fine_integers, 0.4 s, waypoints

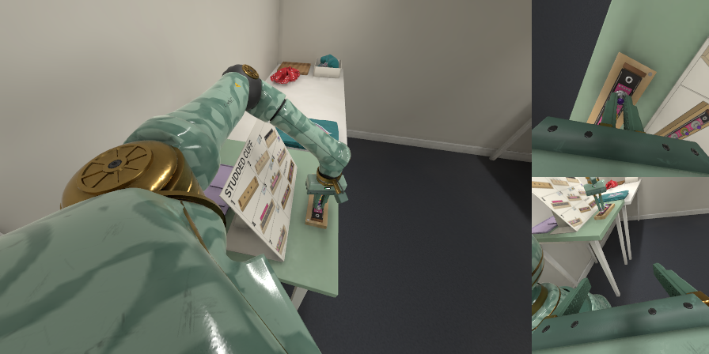R 276 -215 70, 42 81 -42, 89 -45 3, 110. L 468 329 42, 0 0 -100, -85 53 0, 12. Base. Head 60 45. Camera 109 71 570, 36 62 -70, 87 -50 0
27614,-21519,7042,-19180,-12124,-12514,11000,46811,32884,4244,15286,-27391,-20,1189,0,0,0,10485,7790

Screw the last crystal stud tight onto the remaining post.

27624,-21511,7046,-19182,-12124,-12512,11000,46847,32891,4003,1769,-31347,76,0,1,2,2,10477,7790
